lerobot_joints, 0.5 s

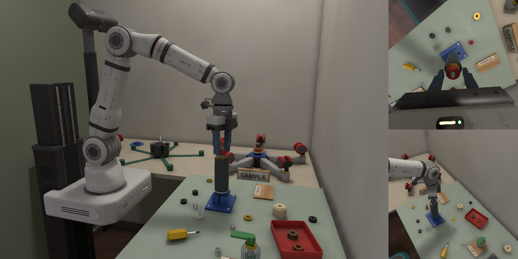R joints -4 12 106 0 63 -149, 523 29 202, -1 0 -100, 46 89 -1, 45. Torso joints 409. Camera 704 -822 465, -30 93 -22, 95 31 -1
{"j1.pos": -3.7, "j2.pos": 12.0, "j3.pos": 105.6, "j4.pos": -0.3, "j5.pos": 63.0, "j6.pos": -149.1, "grip.pos": 41, "t1.pos": 408.9}

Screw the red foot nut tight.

{"j1.pos": -3.8, "j2.pos": 12.0, "j3.pos": 105.5, "j4.pos": -0.4, "j5.pos": 63.0, "j6.pos": -167.2, "grip.pos": 5, "t1.pos": 409.0}
